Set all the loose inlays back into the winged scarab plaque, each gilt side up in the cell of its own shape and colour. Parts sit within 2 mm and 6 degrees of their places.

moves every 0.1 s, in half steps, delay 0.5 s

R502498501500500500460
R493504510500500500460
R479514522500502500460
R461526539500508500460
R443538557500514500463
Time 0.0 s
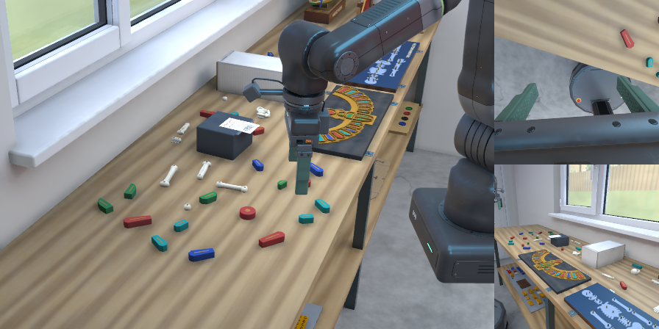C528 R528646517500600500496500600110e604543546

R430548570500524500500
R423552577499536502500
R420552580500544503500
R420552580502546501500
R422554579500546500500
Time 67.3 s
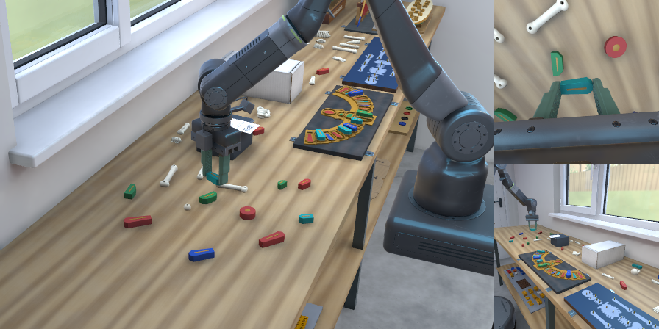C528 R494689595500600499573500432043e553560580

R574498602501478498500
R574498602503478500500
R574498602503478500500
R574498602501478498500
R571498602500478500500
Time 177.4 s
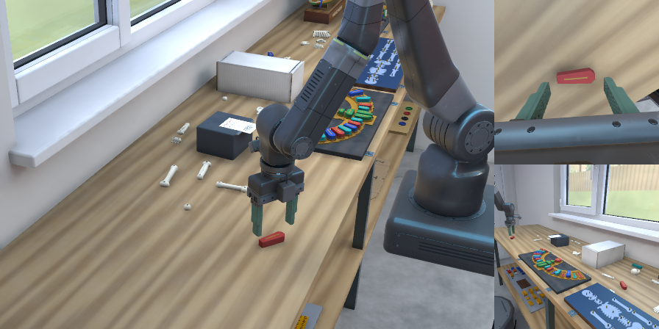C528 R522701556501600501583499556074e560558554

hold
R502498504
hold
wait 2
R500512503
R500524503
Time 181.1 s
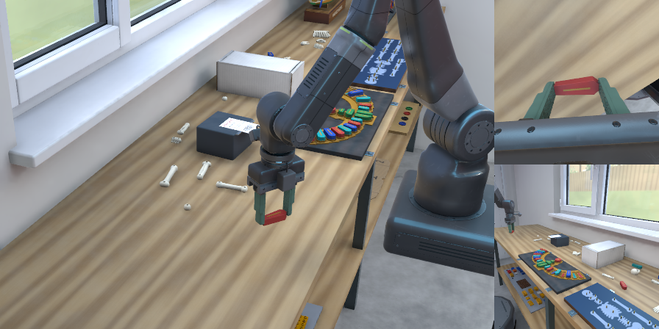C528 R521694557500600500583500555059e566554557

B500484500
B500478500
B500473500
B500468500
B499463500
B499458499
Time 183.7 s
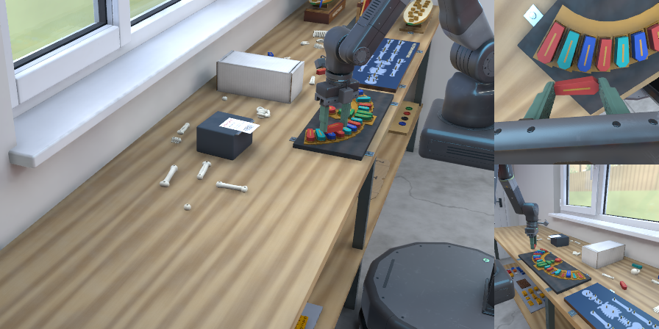C528 R567694675500600500583500555059e610554672

B500438500
B499442500
B499445499
B500449499
B500453500
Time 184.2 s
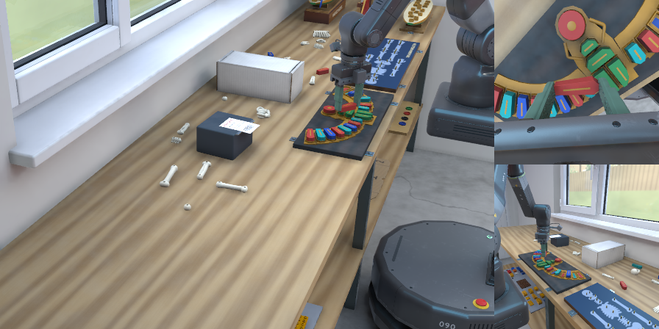C528 R580694711500600500584500555059e624554708

B500458500
B500462500
B500467500
B499472500
B499478500
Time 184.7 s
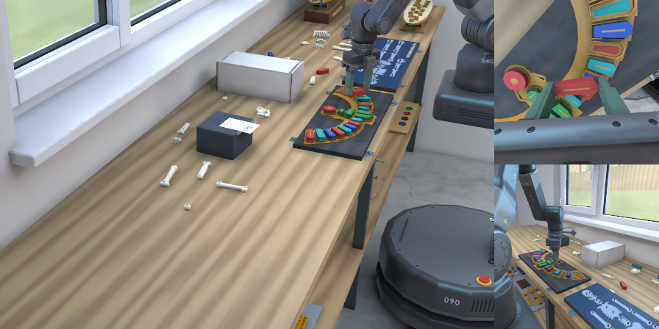C528 R591693740500600500584500555059e635554737

B500483500
B500489500
B500494500
hold
hold
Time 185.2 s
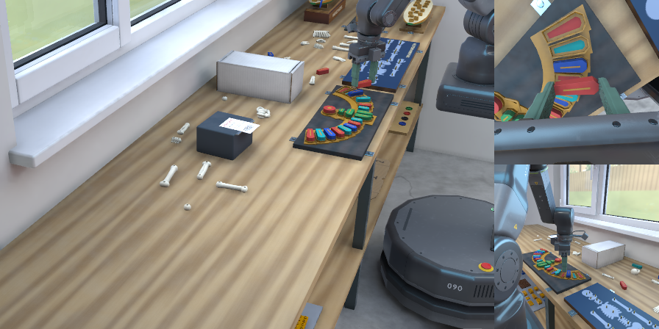C528 R599693758500600500584500555059e643554758

hold
hold
hold
R502484501
R496470505500498500500
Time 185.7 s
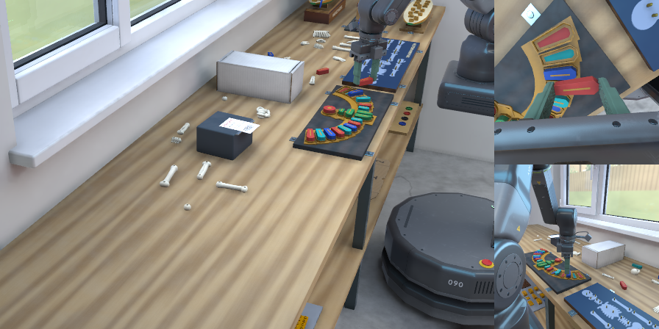C528 R600694760500600500584500555059e644554761

R474476515500488500500
R450494527500476500500
R438516534500464500500
R441530533500460500500
R458534523500470500500
R478530513502484501500
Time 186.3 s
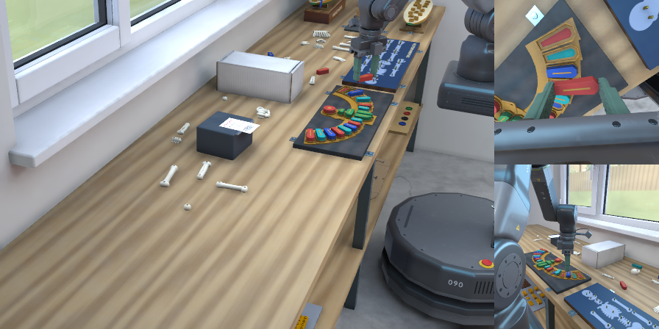C528 R598690761500600500583500556059e647552762

R494516505500494503500
hold
hold
hold
R505508504
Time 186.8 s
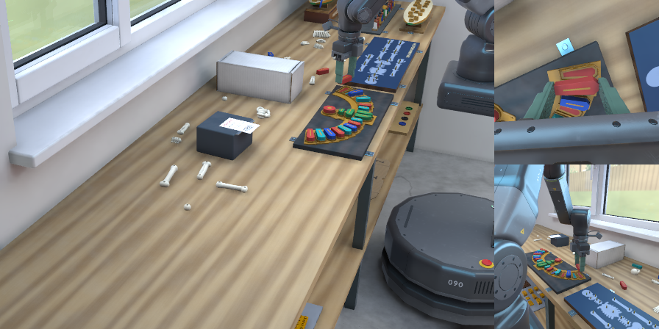C528 R584696768501600500563499577059e635559765

R510518507
R508522506
R504518501499500502500
R503514500
R502510501
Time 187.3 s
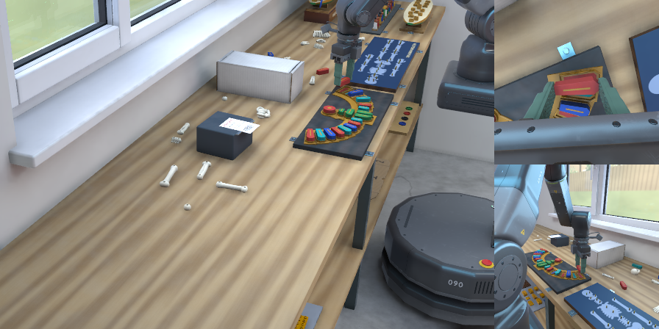C528 R584698769500600500562500578059e633560764

R502508501
hold
hold
R502500501500500500510
R502500501500500500509
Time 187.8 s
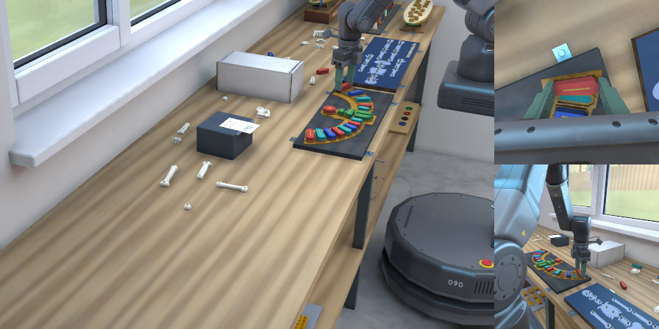C528 R585702769499600500562501578059e630562764

hold
hold
hold
hold
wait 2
R502478501
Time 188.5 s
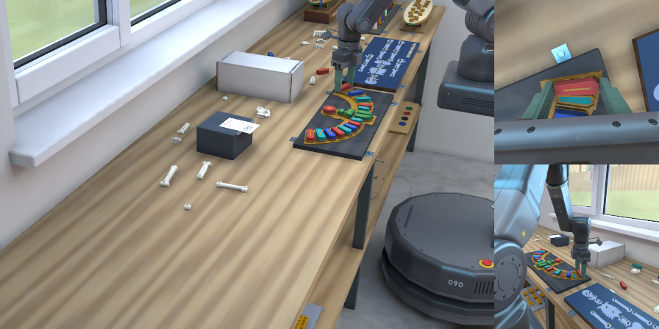C528 R585703769500600500562500578069e629563764

R497458508
R478448533499498502500
R456452562499496504503
R438468584501492508500
R425486594505486514500
R415496594506480515500
R408496591507478518500
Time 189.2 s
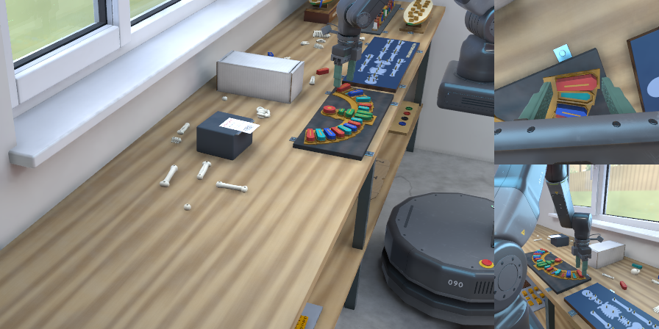C528 R584697770499600500562500578068e632561765

R404498586508478519500
R399498579510478520500
R395498571511478518500
R390498565511480518500
R385498557510480517500
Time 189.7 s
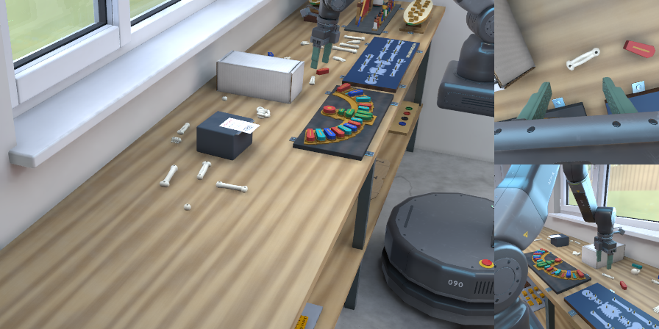C528 R564692793490599502551504586071e629562777

R385500551510480517500
R392516542509486514500
R405532534507490510500
R436540520
R470538507502498504500
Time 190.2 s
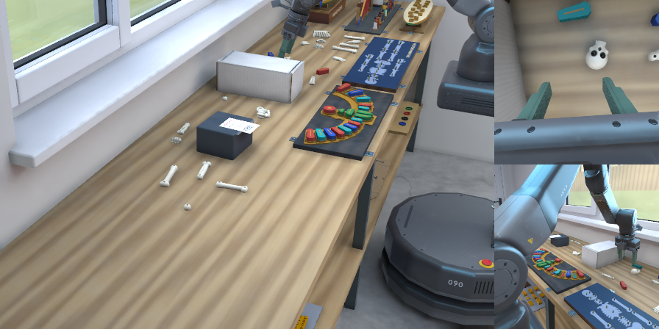C528 R535692813473596506533503594071e618572787

R493524500
hold
R501500498
hold
hold
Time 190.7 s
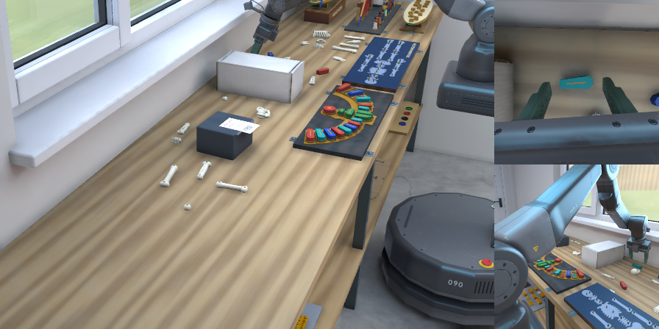C528 R511699822465593508523500597071e605589792

hold
hold
R501496498
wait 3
R503512500
R504524501
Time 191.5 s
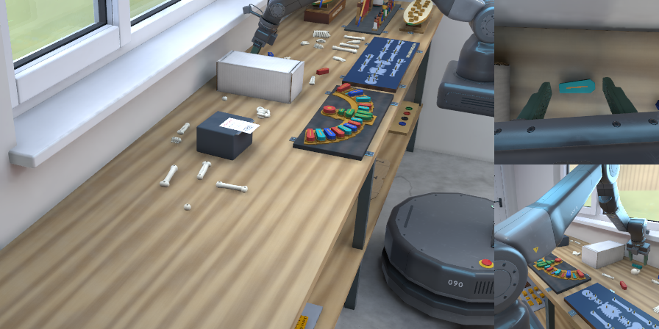C528 R511701822464593509523500597071e603592792

R504526501
R502520501
hold
R503502500
hold
R502498501500500500476
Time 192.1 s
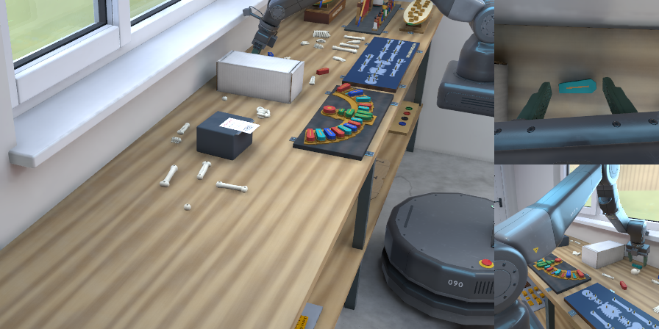C528 R511704822464593509523500597071e602593792

R500498500
hold
hold
hold
hold
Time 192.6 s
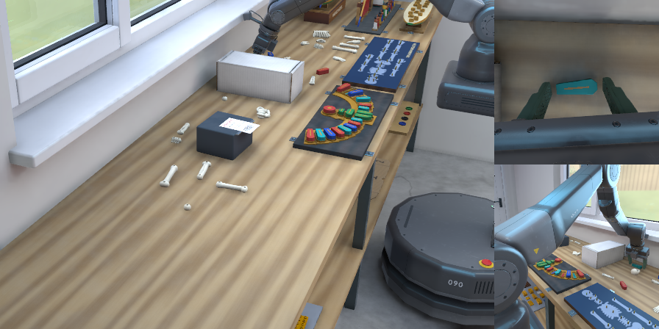C528 R511706822464593509523500597071e602595792

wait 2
R503478500
R506456499
R524434491500502500500
R548426483498506499500
R579438471498510499500
R601466461500516497500
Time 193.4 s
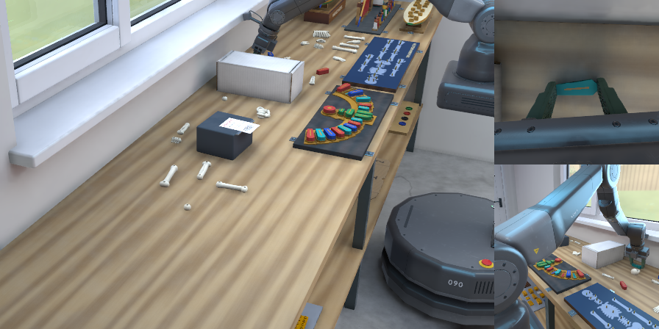C528 R511706822464593509523500597055e601595792

R612486453500522497500
R611496448500524497500
R609498441501526498500
R605500436500526500500
R603500432498526499500
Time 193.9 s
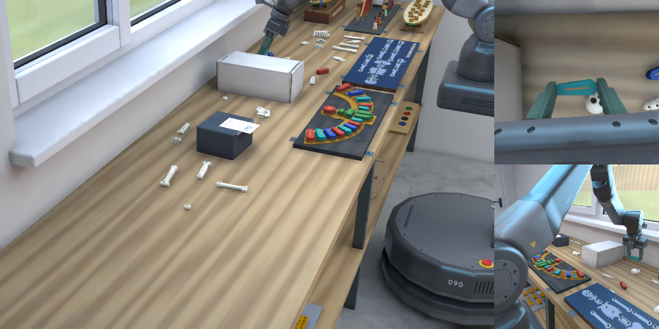C528 R524691817464593510528501596055e611580790

R601500428498528499500
R596498422500528500500
R591500418500526500500
R586500414500526500500
R581502411499524502500
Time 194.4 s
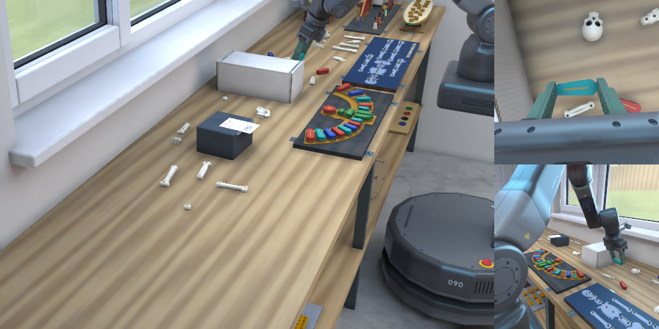C528 R556690800469593519552500586055e628562778

R573510412499518502500
R562520419500512500500
R543530445500508500500
R523534472
R509524492
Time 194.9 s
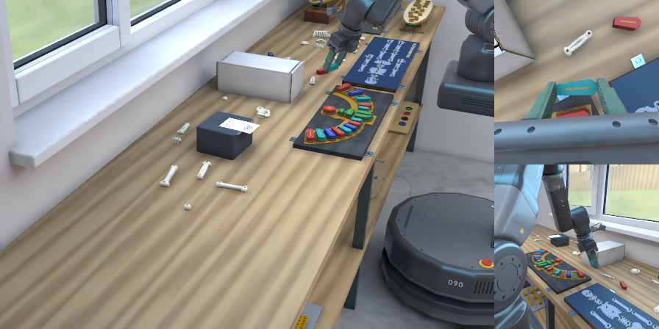C528 R578690780474593526569499572055e638557767

R501508498
hold
hold
hold
hold
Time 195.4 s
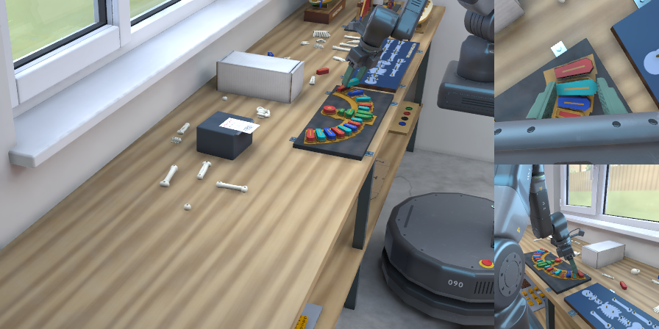C528 R590696765475593528575500567055e640558755

R500498503
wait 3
R500516500
R498530499
R500528500
R502518501
R502508501
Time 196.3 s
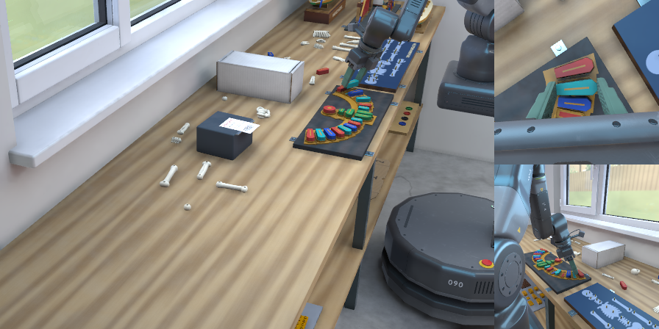C528 R590697765475593528575500566055e639558755

hold
hold
R502502501500500500510
R502502501500500500509
hold
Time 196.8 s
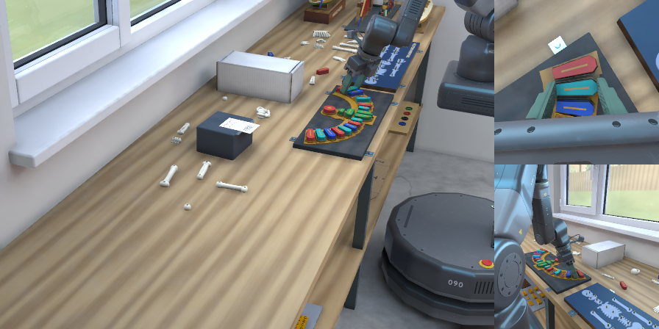C528 R589702765475593528575500566055e634562754

hold
hold
hold
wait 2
R499484502
R497466508
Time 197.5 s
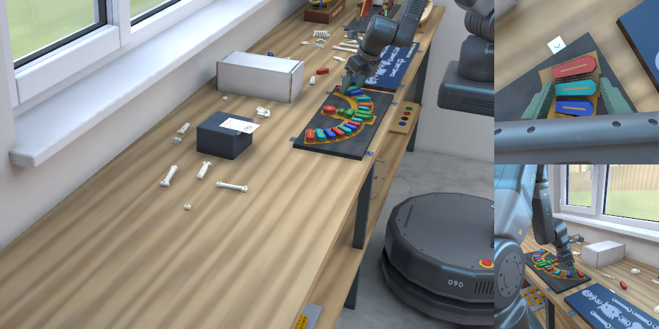C528 R589702765475593528575500566064e634562754

R492456534498502499500
R484458565495502496500
R475472591489504492500
R471488603484504488500
R470498607481506486500
R473500607480506483500
R473500607479506482500
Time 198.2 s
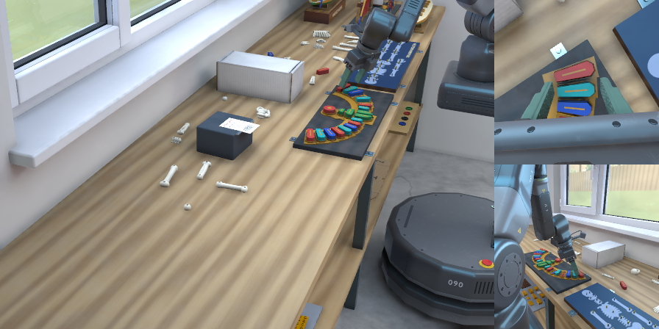C528 R588695769476593527575500566064e639557760

R473504604480506483500
R473516597485504486500
R478530583488502489500
R487536555492502494500
R495534526
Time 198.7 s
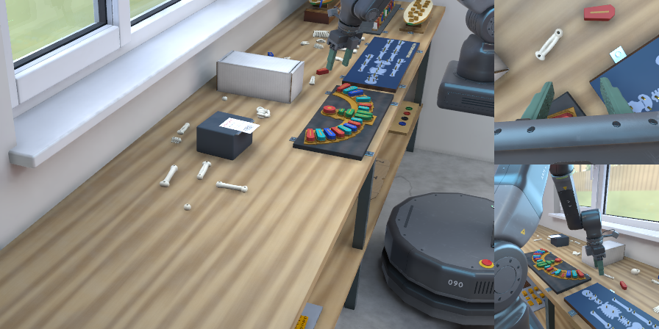C528 R580693794488598514578501563064e635557775

R500520507
hold
hold
hold
hold
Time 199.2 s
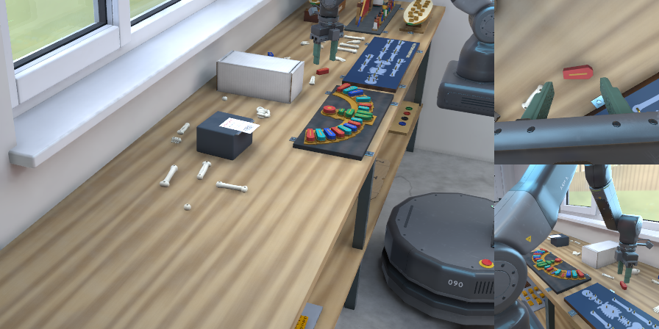C528 R574699817500600499580500560064e624566793

hold
hold
R501498498
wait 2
R503500500
hold
R503506500
R503516500
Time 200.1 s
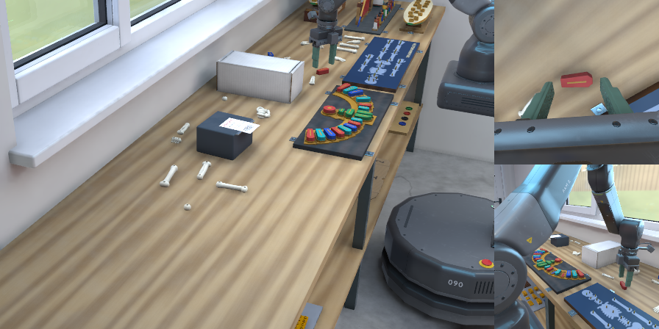C528 R573702818500600500580500559064e622568793

R503524500500502500500
R502524501
R502516501
hold
hold
R503498500500500500475
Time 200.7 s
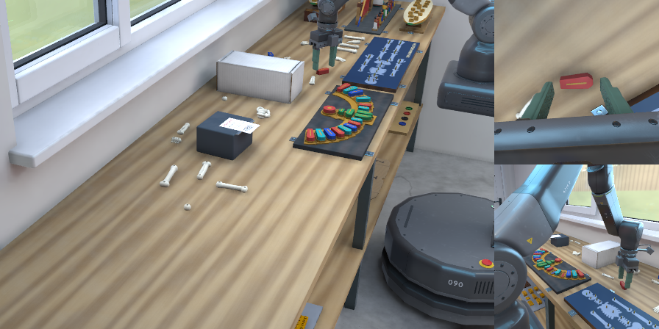C528 R574705818500600500581500559064e621570794

hold
hold
hold
hold
hold
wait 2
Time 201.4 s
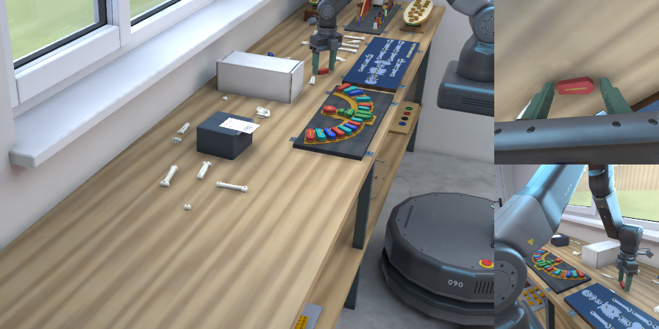C528 R574707818500600500581500559064e619571794

R501480498
R501460496
R508440479
R518432456500502500500
R526444425500508500500
R534468401500512500500
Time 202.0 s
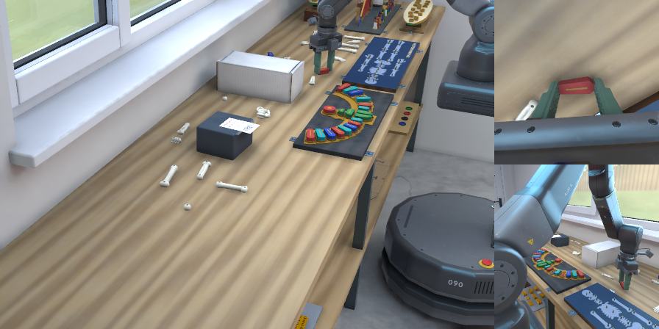C528 R574706818500600500581500559047e620570794

R537488390500512500500
R538496389500514500500
R539498390498516499500
R539498390498514499500
R538500389498514499500
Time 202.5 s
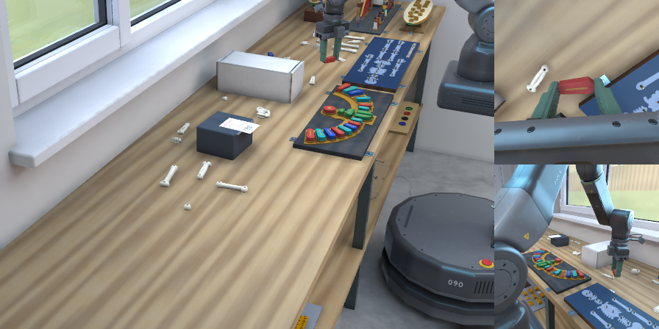C528 R579692803500600500584500555047e632560784

R538502389499514502500
R537508396499512502500
R534516408498508499500
R522526437498504499500
R512530467
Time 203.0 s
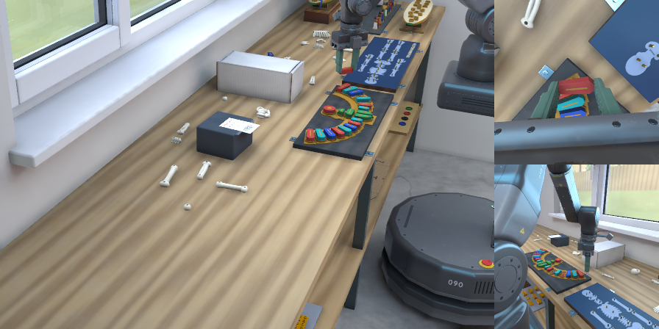C528 R589692773500600501590499543047e639555768

R504518488
hold
hold
hold
R502500501
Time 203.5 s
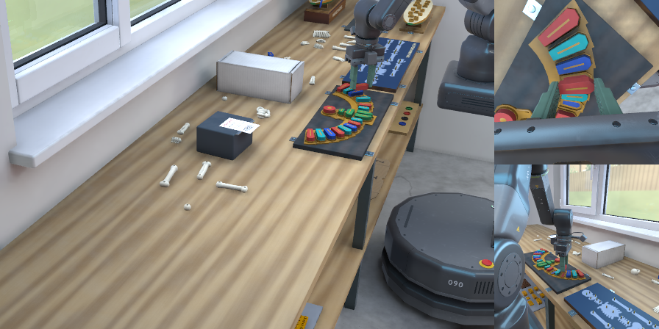C528 R596696753500600501593500537047e642556756

hold
R502506501
R500520503499500502500
R500526503
R502522501
R502512501
hold
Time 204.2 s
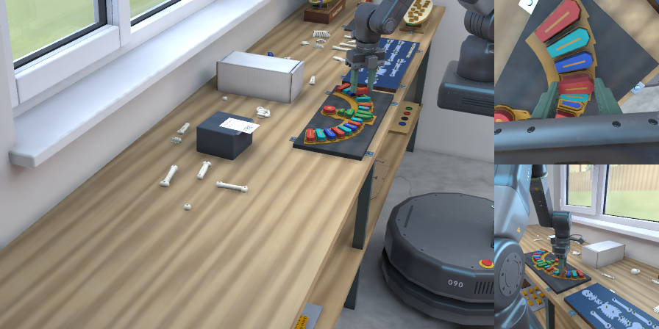C528 R596698752500600500593500537047e640558755

hold
R502502501499500502510
R502502501499500502509
hold
hold
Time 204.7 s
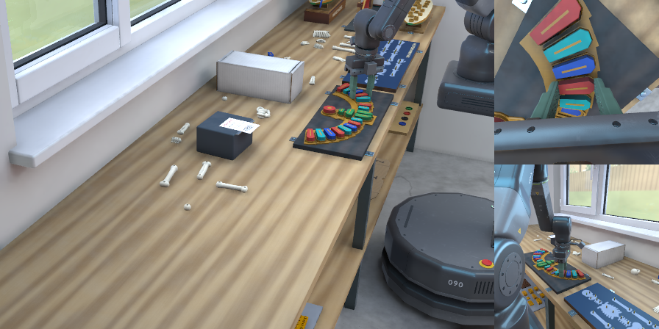C528 R596703752500600500593500537047e636561753

hold
hold
hold
hold
hold
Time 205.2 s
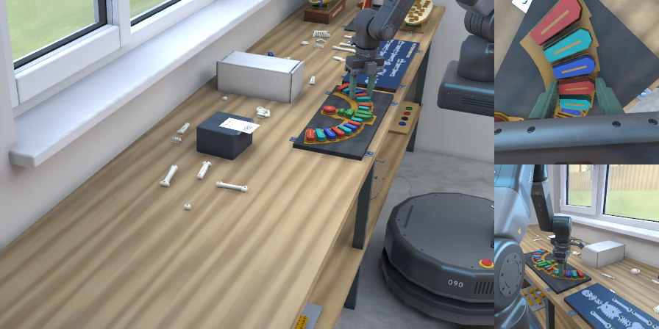C528 R596703752499600499593501537056e636561753

hold
R500498503
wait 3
R503480502
R500460507
R486446529500498500500
R468444553500494500497
R452460579500486503500
R440480595502478504500
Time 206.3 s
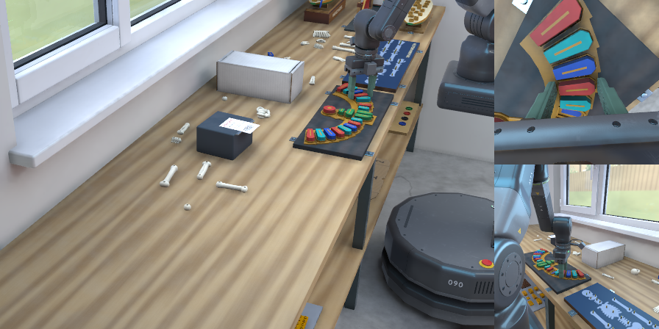C528 R596703752499600499593501537056e636561753

R437494602501468506500
R437498602501460506500
R437500602501456508500
R437500602503454510500
R437498602506454509500
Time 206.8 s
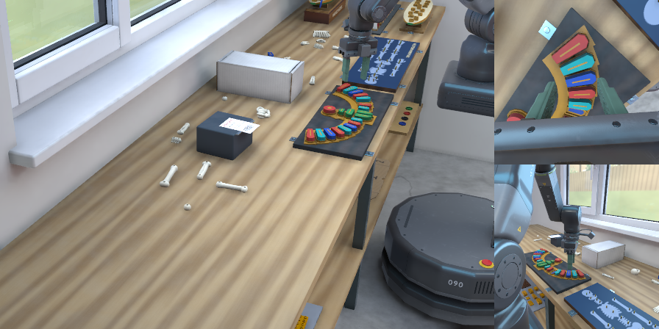C528 R588691765498600499590502544056e639556766

R438498601506454509500
R436498600504454508500
R436498600504452508500
R437498602506452509500
R438498601507454510500
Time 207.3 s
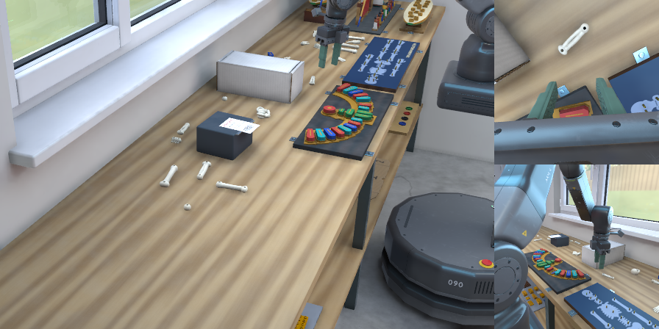C528 R571691790493600498570506572053e632560778

R438498601508454509500
R436500600508456509500
R436500600507460508500
R439504599507466508500
R446522589505476506500
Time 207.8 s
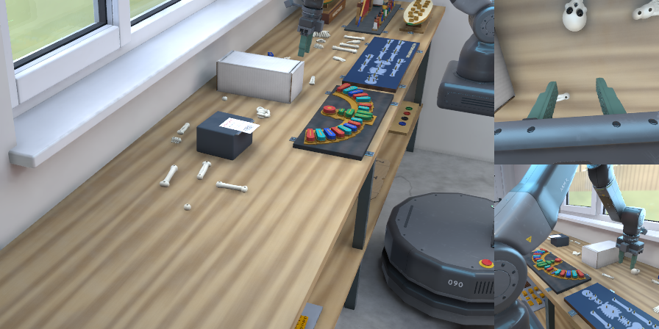C528 R553691817487599497532507595053e623568793

R455540574504484505500
R471546546
R488540519502498501500
R498522503
hold
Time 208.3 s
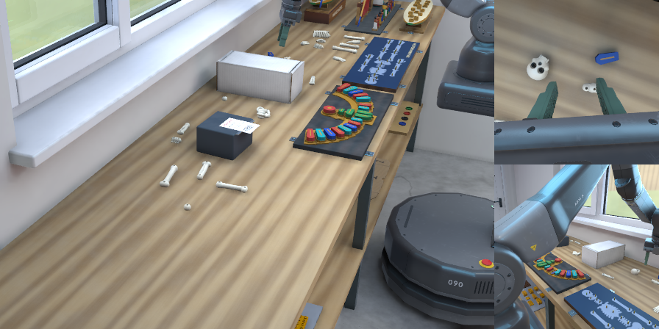C528 R534692847480598497491502600053e612586811

hold
hold
hold
hold
R501498496
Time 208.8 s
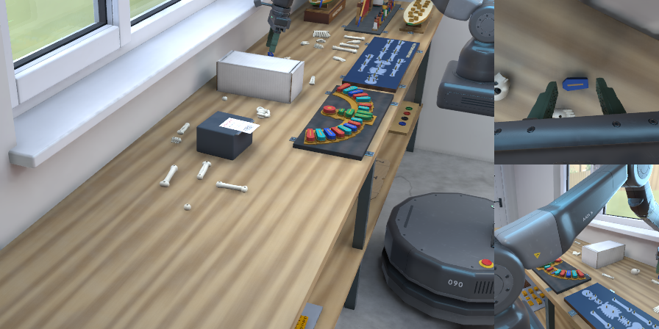C528 R528701856480598497486500599053e607595815

hold
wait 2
R504510498
R504522498
R502524497500498500500
R501518498
